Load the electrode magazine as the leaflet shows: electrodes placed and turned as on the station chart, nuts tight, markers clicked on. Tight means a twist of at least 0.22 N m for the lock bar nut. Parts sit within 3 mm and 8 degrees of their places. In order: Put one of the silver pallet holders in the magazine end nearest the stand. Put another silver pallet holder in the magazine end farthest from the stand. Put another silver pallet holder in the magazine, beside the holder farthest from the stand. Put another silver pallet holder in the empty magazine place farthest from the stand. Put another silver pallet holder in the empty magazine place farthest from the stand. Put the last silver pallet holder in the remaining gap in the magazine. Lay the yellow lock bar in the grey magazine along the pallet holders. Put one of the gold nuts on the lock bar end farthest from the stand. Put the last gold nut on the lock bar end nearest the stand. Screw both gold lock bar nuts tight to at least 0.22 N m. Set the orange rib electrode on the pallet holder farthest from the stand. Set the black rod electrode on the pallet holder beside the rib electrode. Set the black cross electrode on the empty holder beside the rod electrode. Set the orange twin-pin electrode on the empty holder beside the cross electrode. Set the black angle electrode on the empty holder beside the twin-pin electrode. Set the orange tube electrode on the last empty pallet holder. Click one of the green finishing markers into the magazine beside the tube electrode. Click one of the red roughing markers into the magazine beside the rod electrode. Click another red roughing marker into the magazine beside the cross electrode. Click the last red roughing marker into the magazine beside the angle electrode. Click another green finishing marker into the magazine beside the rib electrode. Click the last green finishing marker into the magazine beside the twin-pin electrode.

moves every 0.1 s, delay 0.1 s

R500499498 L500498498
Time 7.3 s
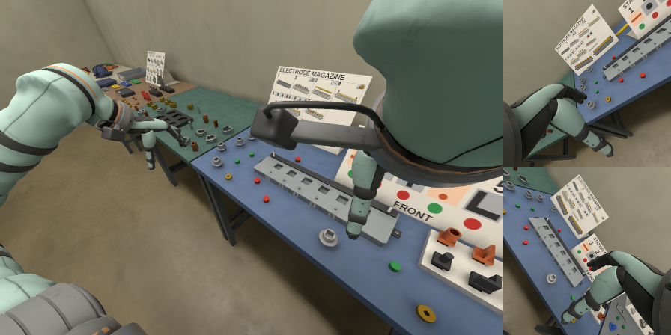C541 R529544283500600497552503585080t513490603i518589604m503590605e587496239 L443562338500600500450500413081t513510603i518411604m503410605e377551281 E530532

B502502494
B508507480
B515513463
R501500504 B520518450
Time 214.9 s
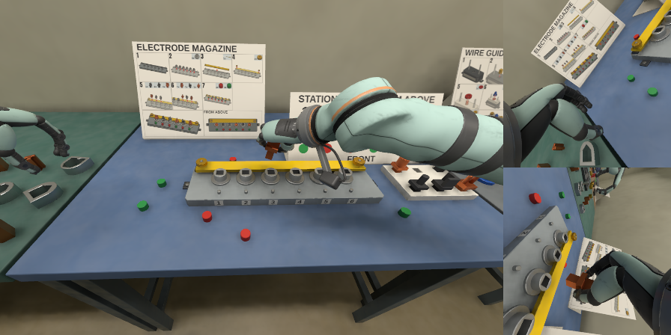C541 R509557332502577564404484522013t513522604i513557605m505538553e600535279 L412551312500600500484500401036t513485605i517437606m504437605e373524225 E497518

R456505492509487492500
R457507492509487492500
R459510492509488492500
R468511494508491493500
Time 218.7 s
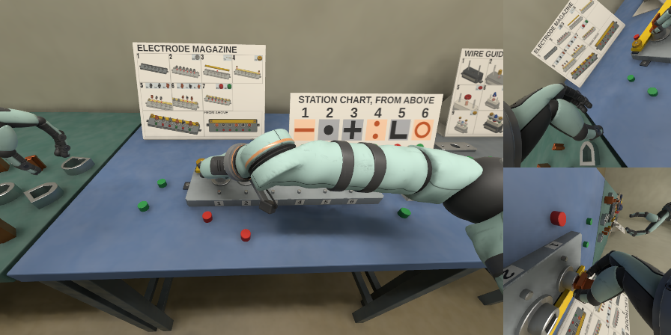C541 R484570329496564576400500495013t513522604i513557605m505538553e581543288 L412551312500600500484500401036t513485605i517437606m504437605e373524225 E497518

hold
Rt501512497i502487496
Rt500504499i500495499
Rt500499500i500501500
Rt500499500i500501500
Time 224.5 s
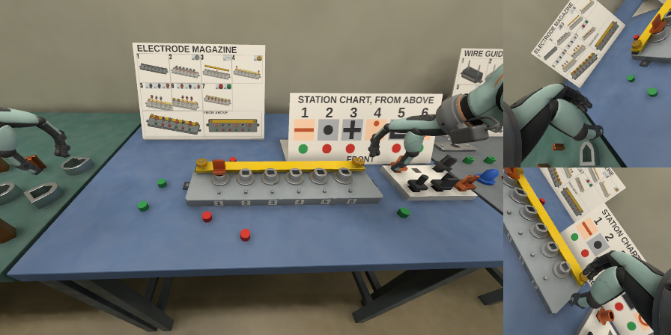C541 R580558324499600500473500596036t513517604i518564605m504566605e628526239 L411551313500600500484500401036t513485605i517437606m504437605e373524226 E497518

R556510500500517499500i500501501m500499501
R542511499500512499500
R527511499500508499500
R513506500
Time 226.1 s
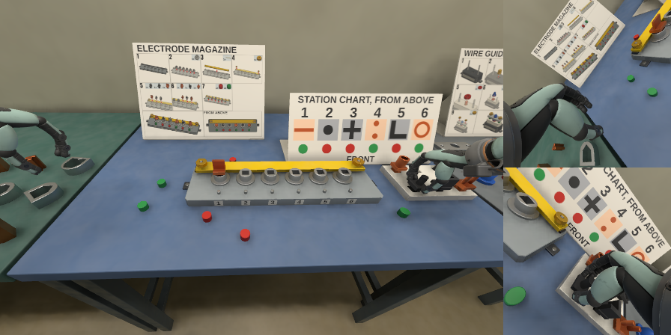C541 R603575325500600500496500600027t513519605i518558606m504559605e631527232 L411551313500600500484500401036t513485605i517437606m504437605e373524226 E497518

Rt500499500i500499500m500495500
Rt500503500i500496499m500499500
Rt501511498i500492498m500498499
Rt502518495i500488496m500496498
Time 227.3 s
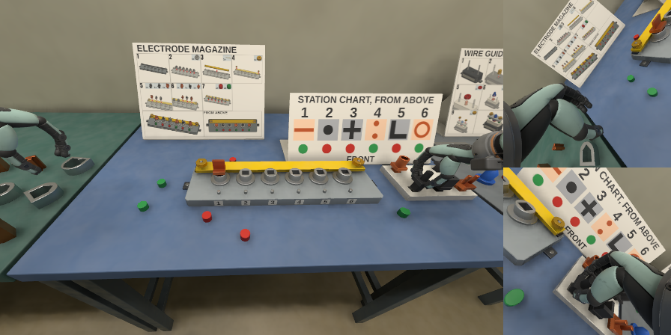C541 R603570325500600500496500600023t513521604i517556606m503557605e631526232 L411551313500600500484500401036t513485605i517437606m504437605e373524226 E497518

R500492500
hold
R500498499
hold
hold
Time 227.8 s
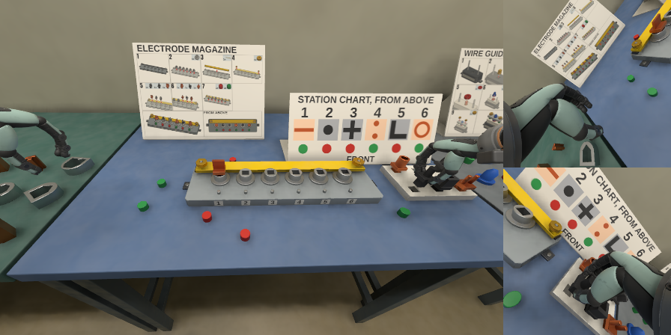C541 R603568325500600500496500600023t513521604i517556606m503557605e630526232 L411551313500600500484500401036t513485605i517437606m504437605e373524226 E497518

hold
R499498499
R498498499
hold
hold
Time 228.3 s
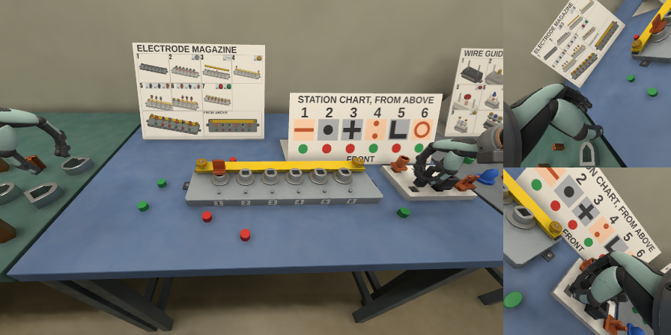C541 R603568325500600500496500600023t513521604i517556606m503557605e630526232 L411551313500600500484500401036t513485605i517437606m504437605e373524226 E497518

hold
R488493499
R474487500501500501500
R459485501502500502500
R446486501502500503500
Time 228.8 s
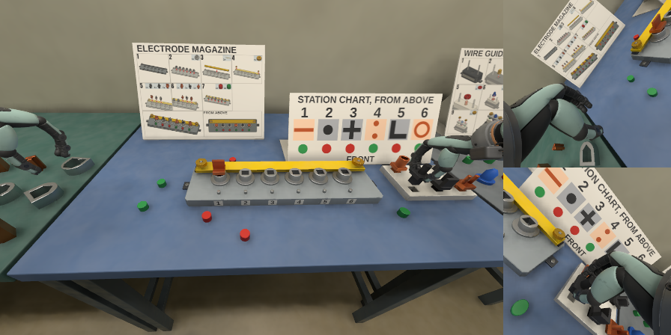C541 R597566325499600501496499600023t513521604i517556606m503557605e630526234 L411551313500600500484500401036t513485605i517437606m504437605e373524226 E497518

R440488501503499503500
R439489501503499503500
R439490502503499503500
R438492502502499503500e477500541
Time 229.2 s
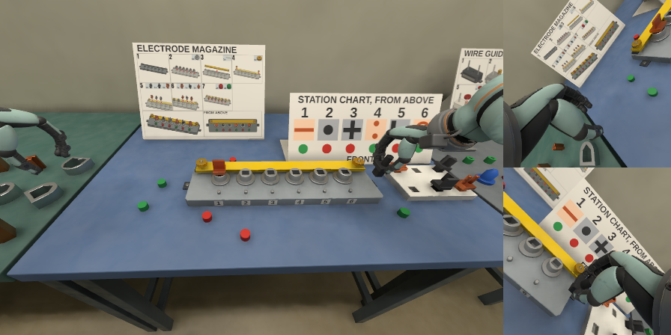C541 R569561327495600505496495600023t513521604i517556606m503557605e624528251 L411551313500600500484500401036t513485605i517437606m504437605e373524226 E497518

R439493501502499503500e473497540
R439493501503499503500e469498540
R439495501503500503500e465498539
R439497501503500503500e461498537
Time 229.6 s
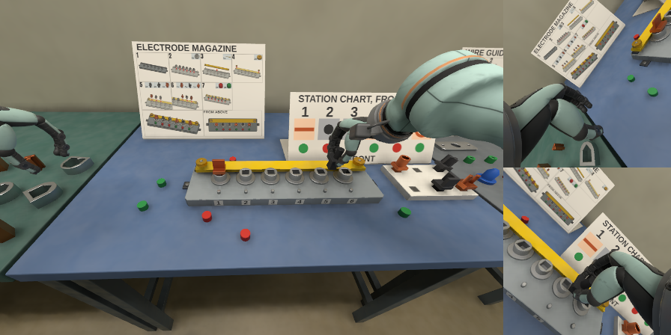C541 R541558328491599508495491599023t513521604i517556606m503557605e611526268 L412551313500600500484500401036t513485605i517437606m504437605e373524226 E497518

R439498501503499503500
R440499501503499503500
R443502501503499503500
R449506500503499503500
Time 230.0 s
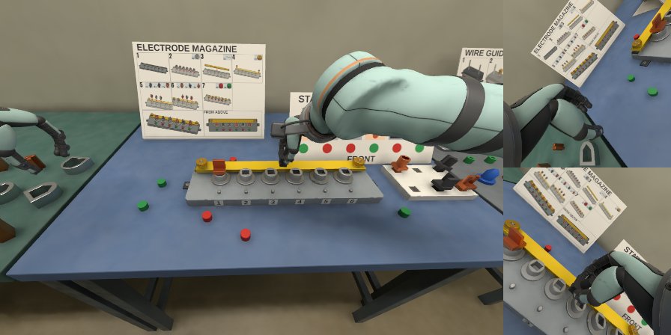C541 R518558329488599511495488599023t513521604i517556606m503557605e596525278 L412551312500600500484500401036t513485605i517437606m504437605e373524225 E497518

R464510500
R479512500
R491508500501500501500
hold
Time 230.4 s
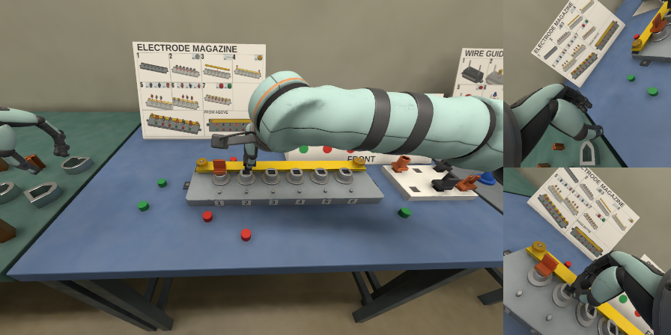C541 R500563329486598514494486599023t513521604i517556606m503557605e581527286 L412551312500600500484500401036t513485605i517437606m504437605e374524225 E497518

hold
hold
hold
hold
R502499499
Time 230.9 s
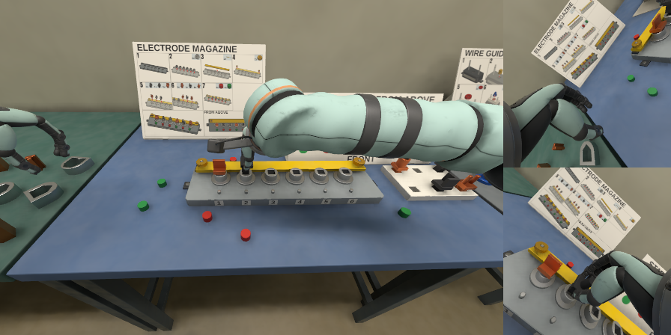C541 R500563330485598514494485599023t513521604i517556606m503557605e581527286 L412551312500600500484500401036t513485605i517437606m504437605e373524225 E497518

hold
R502498499
hold
hold
R501499499
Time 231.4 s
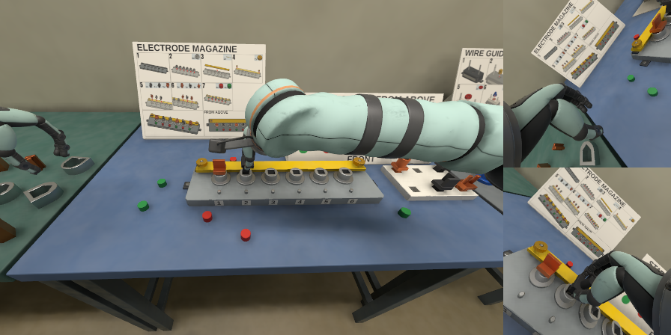C541 R500563330485598514494485599023t513521604i517556606m503557605e582527286 L412551312500600500484500401036t513485605i517437606m504437605e373524225 E497518

R501501499
R501502499500501501500
R501502498t501518495
R502501497
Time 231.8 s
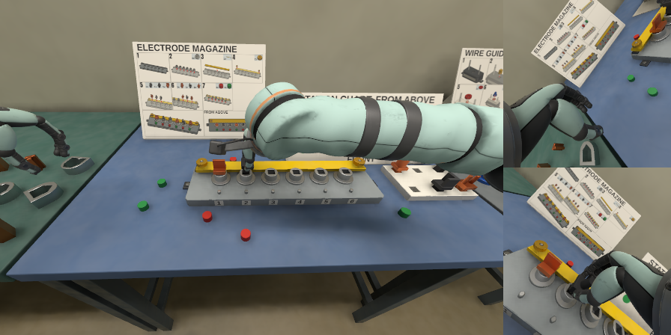C541 R500564330485598514495485599023t513521604i517556606m503557605e582528286 L412551312500600500484500401036t513485605i517437606m504437605e373524225 E497518

R503499498499500499500
R502499498498500498500
R500500499497500496500
R499501501495500494500
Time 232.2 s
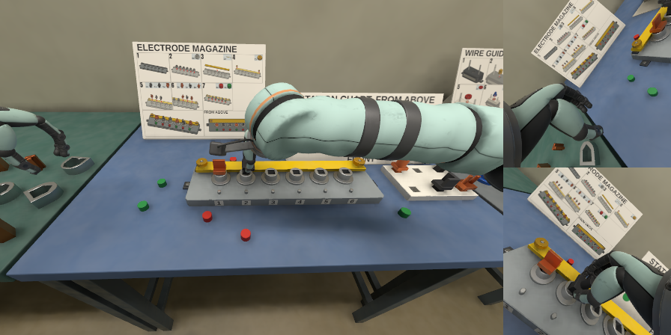C541 R500565329488599512495488599023t512521604i518556606m503557605e581527286 L412551312500600500484500401036t513485605i517437606m504437605e373524225 E497518

R498502502494500494500
R497502502494500494500
R498503501495500494500
R499503501496500495500
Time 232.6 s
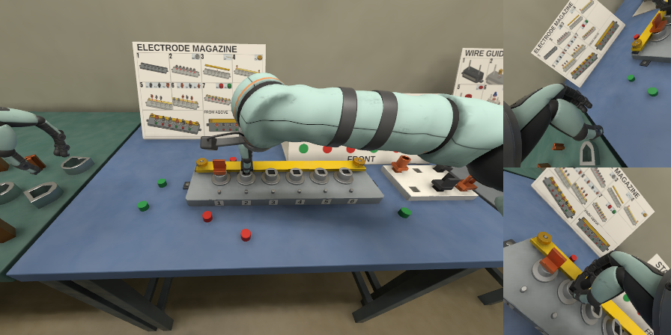C541 R499567330497600503494497600023t512521604i518556606m503557605e575526287 L412551312500600500484500401036t513485605i517437606m504437605e373524225 E497518

R500503500497500497500
R501504499
R501504499
hold
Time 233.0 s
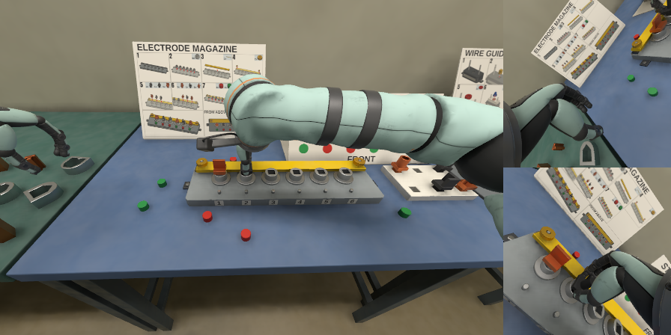C541 R499569330500600500494500600023t512521604i518556606m503557605e573526287 L412551312500600500484500401036t513485605i517437606m504437605e373524225 E497518

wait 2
R501498499t501512497i500491498m500496498
R501497499t500503500i500498500m500499500
R501496499t500499500i500501500m500501500
Rt500499500i500501500m500501500
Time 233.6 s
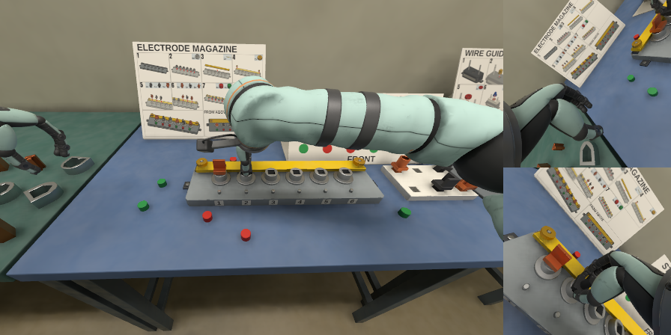C541 R499569330500600500494500600024t512520605i518556606m503557605e573526287 L412551312500600500484500401036t513485605i517437606m504437605e373524225 E497518

Rt500499500i500502500m500502500
R503496499t500498500i500502500m500503500
R511489500t500494500i500507500m500506500
R523482501t500495500
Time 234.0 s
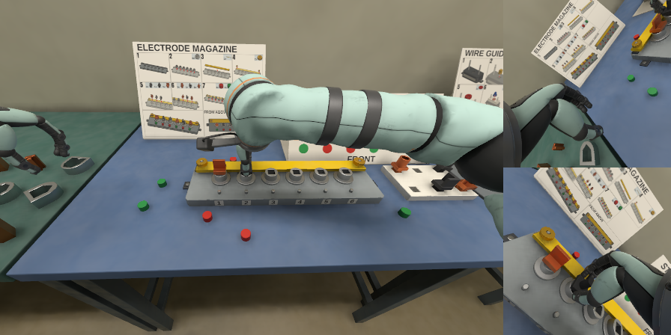C541 R500568331500600500494500600029t512517605i518559606m503560606e575525287 L412551312500600500484500401036t513485605i517437606m504437605e374524225 E497518

R541481502t500497500
R555483504i500501499
R562488505t501500500
R564491505
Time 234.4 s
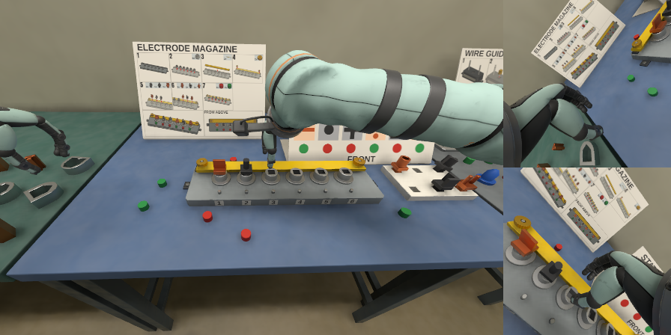C541 R519561332500600500494500600038t512514605i518564606m503564606e593524280 L412551312500600500484500401036t513485605i517437606m504437605e373524225 E497518

R564493505
R564494505
R564495505500501499500
R564496505
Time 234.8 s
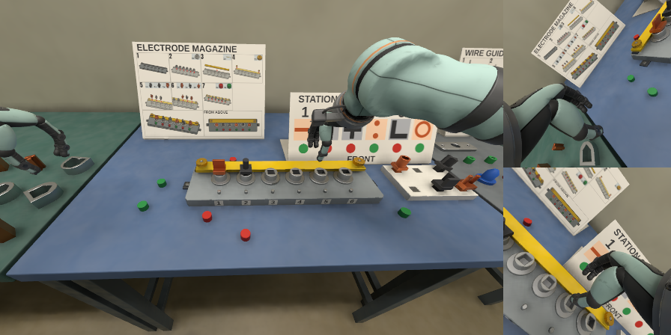C541 R547558335500600500494500600038t513514605i518564605m503564606e611527267 L412551312500600500484500401036t513485605i517437606m504437605e373524225 E497518

R564498505
R564499506500501500500
R563499505
R563500505
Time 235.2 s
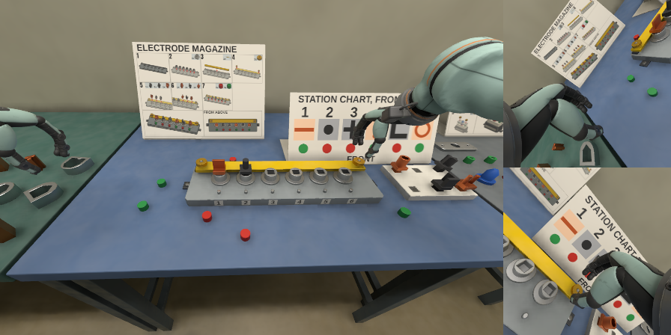C541 R575558338500600500495500600038t513514605i518564605m503564606e622529255 L411551312500600500484500401036t513485605i517437606m504437605e373524226 E497518

R563500505
R563501505e507499486
R563502505
R562503505500501499500
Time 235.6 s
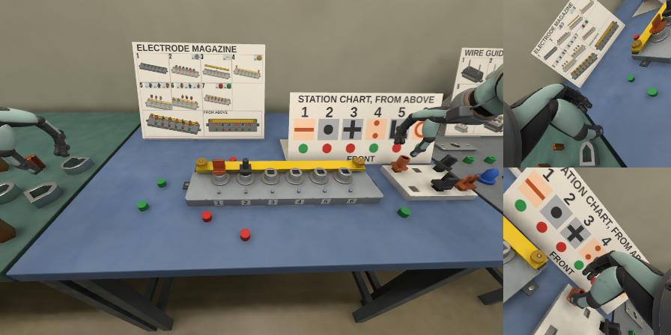C541 R603559340499600500495500600038t513514605i518564605m503564606e626529247 L411551312500600500484500401036t513485605i517437606m504437605e373524226 E497518

R559505505
R554507504
R541508502
R526508501
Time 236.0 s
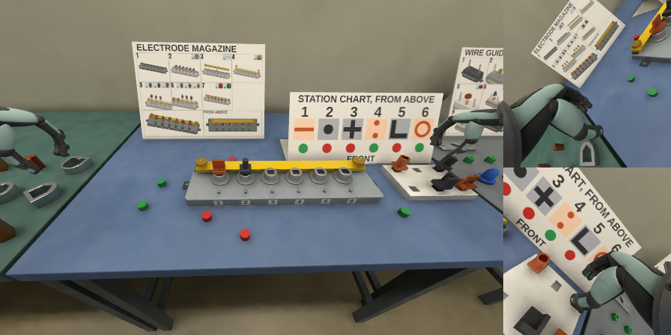C541 R628562343499600500496500600038t513514605i518564605m503564606e626531247 L411551312500600500484500401036t513485605i517437606m504437605e373524226 E497518

R512504500
hold
R499499499
hold
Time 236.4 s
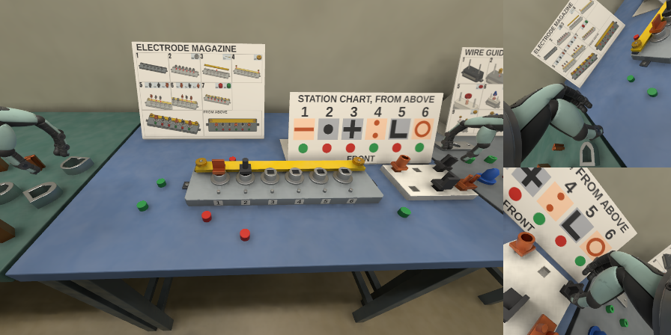C541 R633564343500600500496500600038t513514605i518564605m503564606e626532248 L411551312500600500484500401036t513485605i517437606m504437605e373524225 E497518

R500499499500500501500
R502501500500500506500
R503505500500500511500
R504510500500501513500
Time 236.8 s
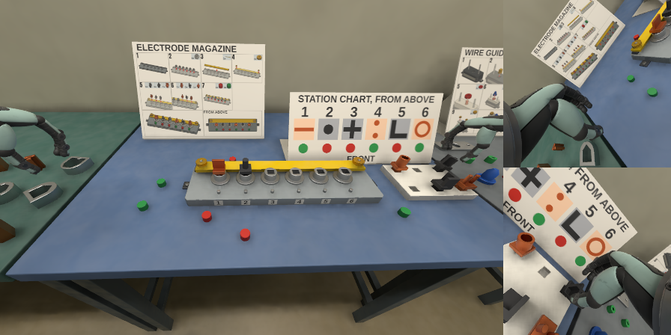C541 R633565343494600500496500600038t513514605i518564605m503564606e626533249 L411551312500600500484500401036t513485605i517437606m504437605e373524226 E497518

R504515500500501513500
R503516500500500508500
R501515499500500503500t500503500i500498500m500496500
R500511498t500506500i500495500m500494500
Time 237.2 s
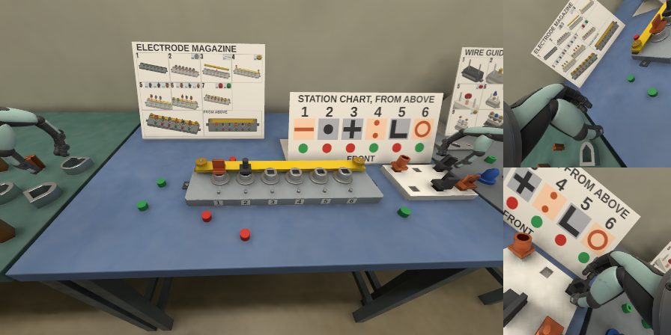C541 R634571344479598499497500600038t513514605i518564605m503564606e626536251 L411551312500600500484500401036t513485605i517437606m504437605e373524225 E497518

R499507498m500494500
R499503499500500500500t500505500i500495500m500494500
Rt500505500i500496500m500494500
Rt500500499i500495500m500499499
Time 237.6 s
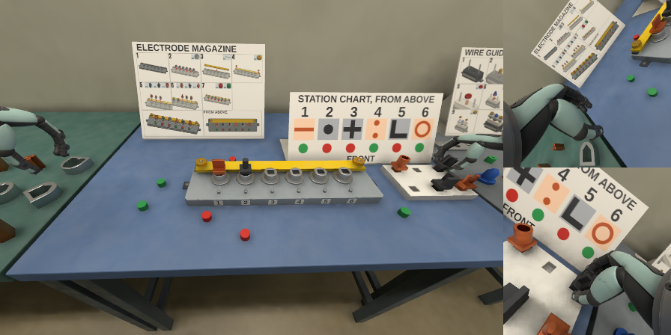C541 R634575344479598499497500600027t513519605i518559605m503558606e626538250 L411551312500600500484500401036t513485605i517437606m504437605e373524226 E497518

Ri500495500m500500499
Rt500506499i500499500m500497499
Rt501514498i500496499m500494499
Rt501520495i499491497m500492498
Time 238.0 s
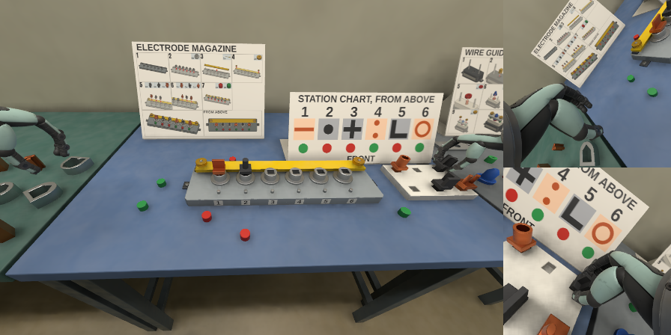C541 R634575344478598499497500600025t513519604i518557606m503557605e626538250 L411551312500600500484500401036t513485605i517437606m504437605e373524225 E497518

Rt501519494i499489496
R500497499t501519495m501491497
R501494499
R501491499
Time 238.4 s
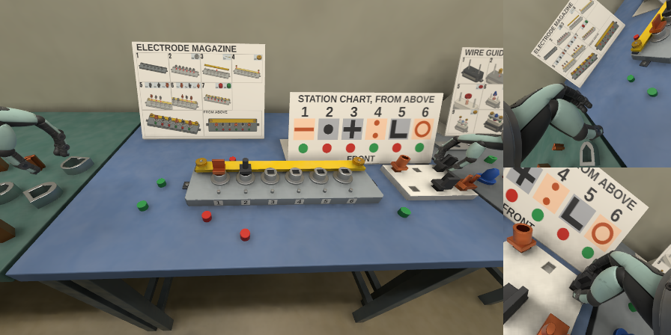C541 R635574344478598499497500600023t513521605i517556605m504556606e626538251 L411551312500600500484500401036t513485605i517437606m504437605e373524225 E497518

R501489498
R501487498500500497500
R501486499500500494500
R501487499500500491500
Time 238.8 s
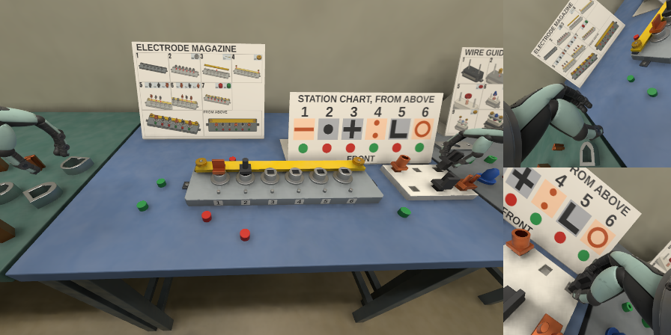C541 R636570344483598499497500600023t513521605i517556605m504556606e626536251 L411551312500600500484500401036t513485605i517437606m504437605e373524225 E497518

R500490499501500490500
R499494499501500494500
hold
R500498499
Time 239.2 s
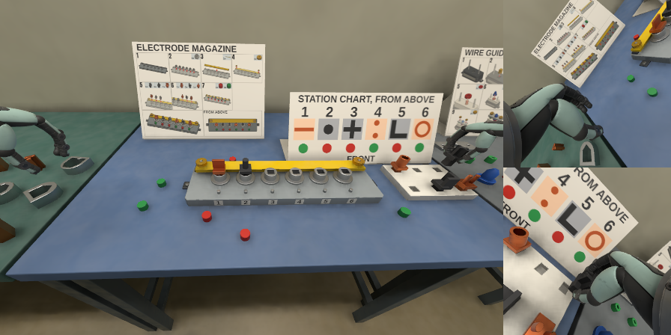C541 R636568344492600500497500600023t513521605i517556605m504556606e626534250 L411551312500600500484500401036t513485605i517437606m504437605e373524226 E497518

hold
R498496498
R489488497
R478480496
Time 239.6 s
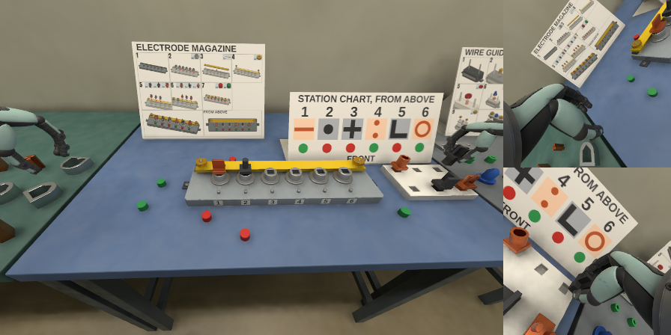C541 R634566344492600500497500600023t513521605i517556605m504556606e626534249 L411551312500600500484500401036t513485605i517437606m504437605e373524225 E497518

R461479494501500500500
R445481492502500501500e502490490
R438484492503500502500e500489495
R436488492
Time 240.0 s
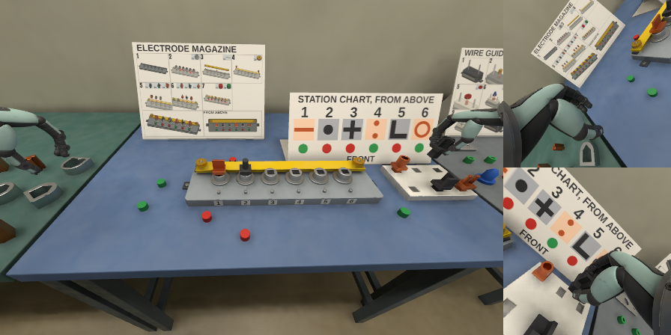C541 R613559342491600503497497600023t513521605i517556605m504556606e627529245 L412551313500600500484500401036t513485605i517437606m504437605e373524226 E497518

R435492491502499502500
R435493492502499502500
R435494492502499502500
R436495491502500502500
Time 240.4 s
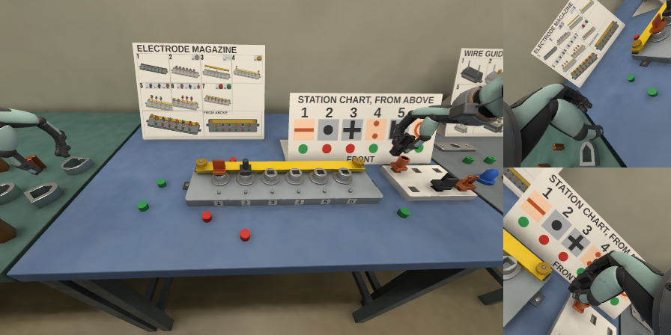C541 R584556338490599506497494600023t513521605i517556605m504556606e625528248 L411551313500600500484500401036t513485605i517437606m504437605e373524226 E497518

R436497491502500502500
R436498491502499502500
R436499491502499502500
R436501492502500502500e475498534
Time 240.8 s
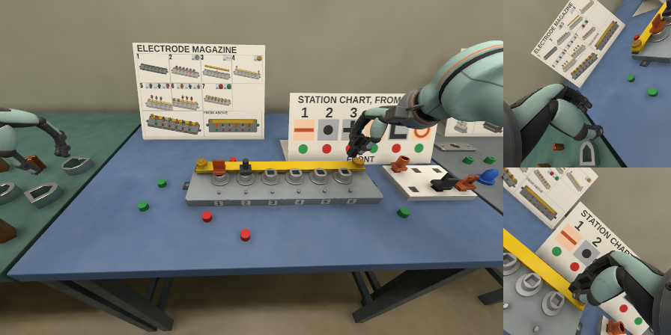C541 R556556335488599509497490599023t513521605i517556605m504556606e619529260 L412551313500600500484500401036t513485605i517437606m504437605e373524226 E497518

R436502492503500502500e469496534
R438504491
R441507491502499501500
R446510492502499502500
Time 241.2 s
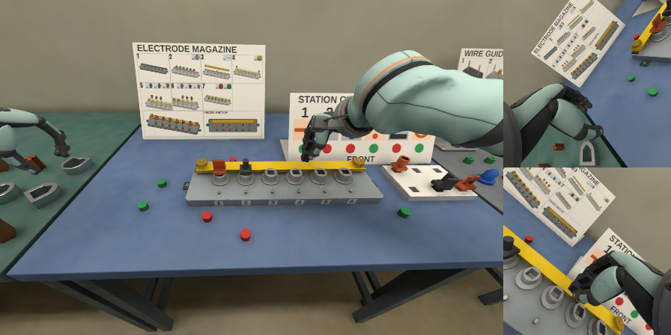C541 R529559332486598512497487599023t513521605i517556605m504556606e604527274 L412551312500600500484500401036t513485605i517437606m504437605e373524226 E497518

R460513494502500502500
R476513496
R490507497m500491496
R498501498
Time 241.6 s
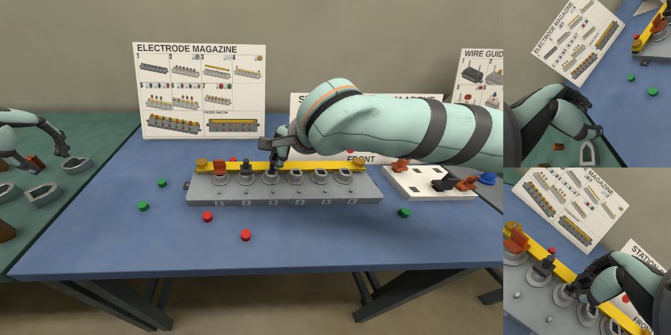C541 R516564330485598514497485599023t513521605i517556605m504556606e596529280 L412551312500600500484500401036t513485605i517437606m504437605e373524225 E497518

hold
hold
R501499499
R501501499500499500500
R501502499501498500500
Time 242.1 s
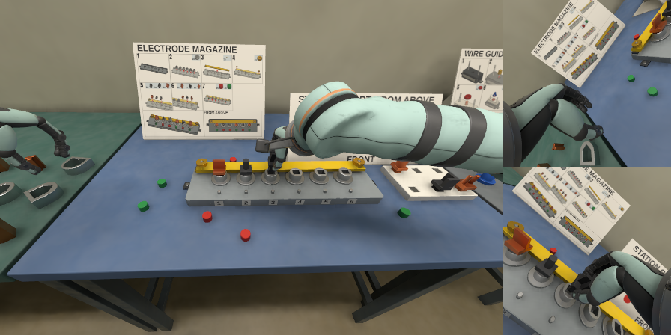C541 R516564330485598514497485599022t513520605i517556605m503555605e596529280 L412551312500600500484500401036t513485605i517437606m504437605e373524225 E497518

R501502498
R502500497500499500500i500491498
R502499497499500499500
R502499498498500498500
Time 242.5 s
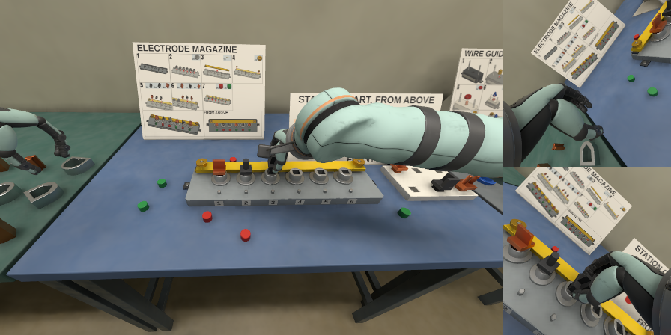C541 R516565330485598514495485599023t513521605i517556605m503556605e596530280 L412551312500600500484500401036t513485605i517437606m504437605e373524225 E497518

R500500500496500496500
R499501501495500495500
R498502501494500494500
R497502501494500493500
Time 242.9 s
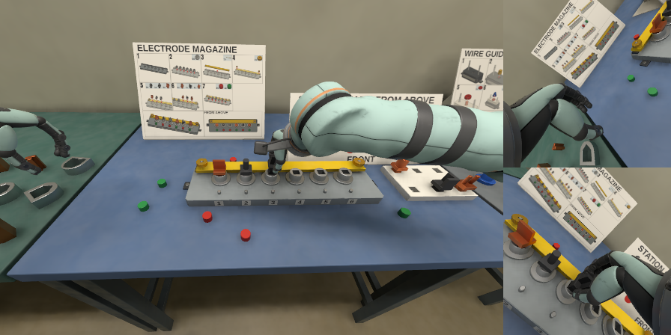C541 R516566330491599508494492599022t513521605i518556605m503556605e593528281 L412551312500600500484500401036t513485605i517437606m504437605e373524225 E497518

R498503501495500494500
R499504501496500496500
R500503500497500497500
R500503500
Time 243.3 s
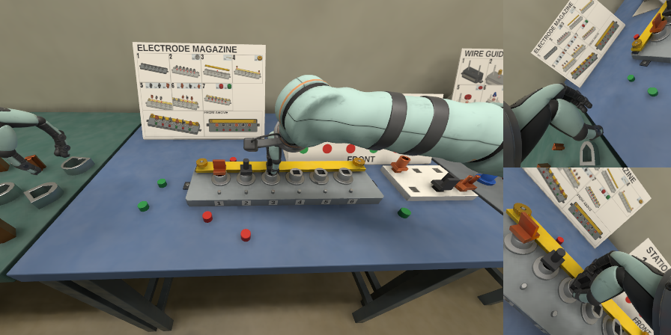C541 R515568331499600500493500600023t513521605i518556605m503556605e588527283 L412551312500600500484500401036t513485605i517437606m504437605e373524225 E497518

R501503499
hold
R501499499
R501499499
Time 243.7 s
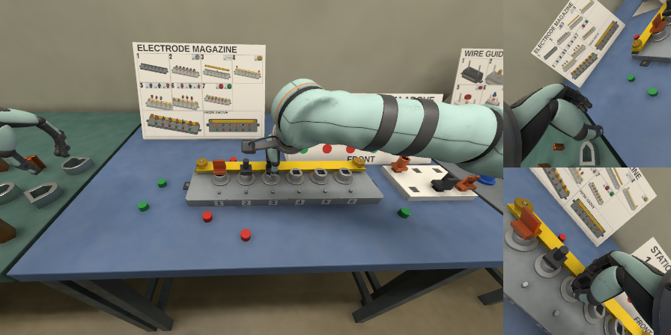C541 R515570331500600500494500600022t513521605i518556605m503556605e588528284 L412551312500600500484500401036t513485605i517437606m504437605e373524226 E497518

hold
Rt500511497i500494498m500494498
R501497499t500502500i500499500m500499500
R501496499t500499500i500501500m500501500
Rt500499500i500502500m500502500
Rt500499500i500502500m500502500
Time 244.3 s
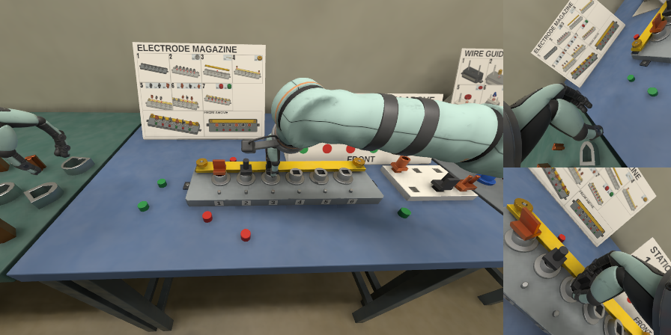C541 R515569331500600500494500600026t513519605i518558605m503557606e588528283 L412551312500600500484500401036t513485605i517437606m504437605e373524225 E497518

Rt500498500i500503500m500502500
R503495499t500494500i500506500m500506500
R508490499t500495500
R520487498
